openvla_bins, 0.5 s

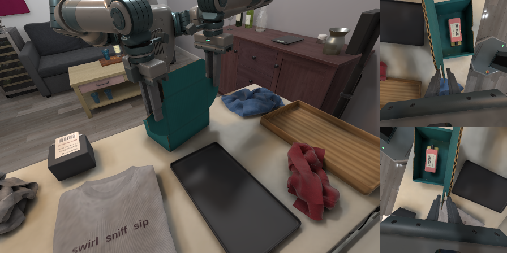R -103 -36 567, 8 78 62, 71 39 -59, 20. L 86 -168 708, 8 78 62, -70 -40 59, 20. Base. Camera 504, -7 -78 -62

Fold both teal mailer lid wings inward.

128 128 129 128 128 128 14 127 128 128 128 128 128 11 128 128 128
